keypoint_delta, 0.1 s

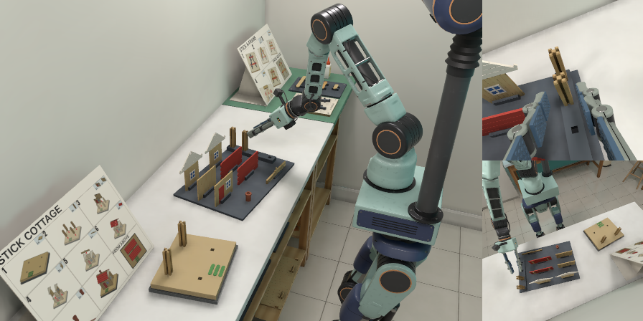R 56 898 1666, -66 64 39, 51 0 86, 39. Base. Camera 1023, 0 53 85, 100 0 0

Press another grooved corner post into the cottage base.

R491508504500499501500499501 B500500500
